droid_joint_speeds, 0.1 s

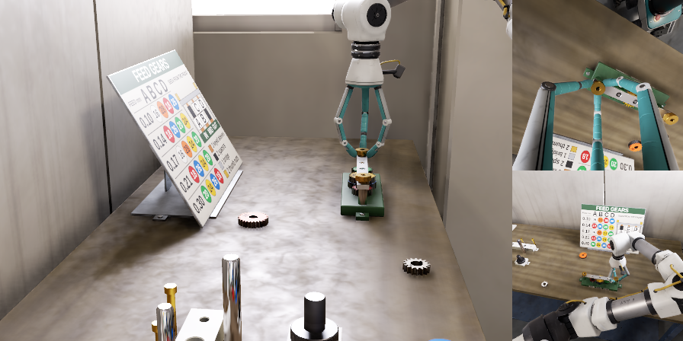R joints 53 136 -64 121 -67 71 128, 203 -531 967, 0 0 -100, 76 65 1, 22, tips 0 -16 198, 15 9 199, -15 9 199. Torso joints 294. Base. Camera 1200 429 1324, -57 -77 -28, -80 60 -1

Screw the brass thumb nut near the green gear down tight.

[-0.09, 0.03, 0.01, 0.00, 0.06, -0.07, 0.40, 0.78, 0.000, 0.000, 0.000, 0.000, 0.000, 0.000, 0.000, 0.000, 0.000, 0.000, 0.000, 0.000, 0.00]
